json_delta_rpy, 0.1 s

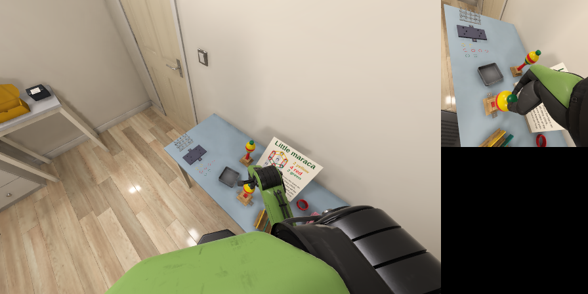R 336 -203 218, -20 2 -98, 95 -23 -20, 9, tips 14 29 124, 15 63 125, 6 44 69, -10 41 61. Base. Head -12 55. Camera 121 -15 863, 56 -12 -82, -21 -98 0

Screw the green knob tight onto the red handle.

{"arm": {"position": {"x": -0.4, "y": 0.0, "z": -0.3}, "rotation": {"roll": 5.2, "pitch": -3.1, "yaw": -10.8}, "grip": 0.00, "middle": {"middle_x": 0.0, "middle_y": 0.0, "middle_z": -1.0}, "ring": {"ring_x": 0.0, "ring_y": 0.5, "ring_z": -1.6}}}
